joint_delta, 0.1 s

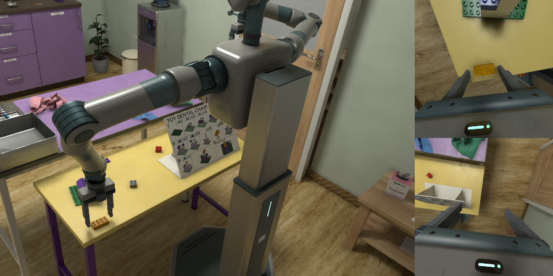R joints 106 76 -89 124 -78 101 -131, 444 -420 466, 0 0 -100, 0 -100 0, 128. L joints 52 89 -116 114 49 -36 44, 231 553 38, 0 0 -100, -6 -100 0, 84. Torso joints 823. Base. Camera -763 1055 1134, 57 -62 -54, -69 -72 9

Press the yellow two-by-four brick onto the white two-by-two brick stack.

L486481494482480517526500 B500500500
